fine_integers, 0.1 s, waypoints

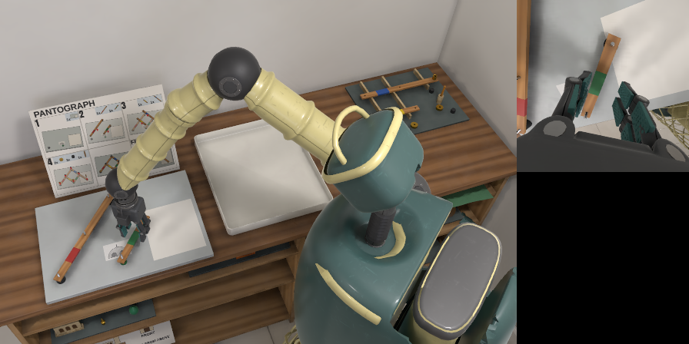R 718 100 85, 1 0 -100, -95 -32 -1, 48. Base. Camera -86 663 1497, 34 -53 -78, -83 -56 1
71779,10049,8478,-25434,18338,-84,4793,0,0,0

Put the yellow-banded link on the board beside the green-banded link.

70148,6544,9657,-26783,16439,-146,4793,-2,0,11
